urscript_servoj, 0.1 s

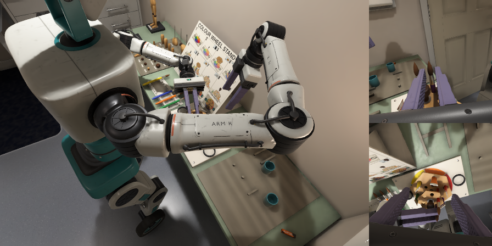R joints 96 44 -90 91 -70 95 88, 452 -195 237, -20 17 -96, -64 -77 0, 90. L joints 55 18 -80 77 -40 63 -94, 335 -136 161, -52 -83 -19, -85 53 0, 20. Torso joints 373. Base. Camera -13 -482 787, 38 44 -82, 77 -63 2
servoj([1.6792, 0.7710, -1.5726, 1.5850, -1.2259, 1.6544, 1.5336]) # right
rq_move(75) # right
servoj([0.9597, 0.3200, -1.3893, 1.3422, -0.7010, 1.0959, -1.6455]) # left
rq_move(215) # left
set_torso([0.373])
set_base([0.000, 0.000, 0.0000])

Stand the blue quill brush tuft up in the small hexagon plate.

servoj([0.9740, 0.3428, -1.3826, 1.3386, -0.6986, 1.1228, -1.6432]) # left
set_base([0.000, 0.000, 0.0003])
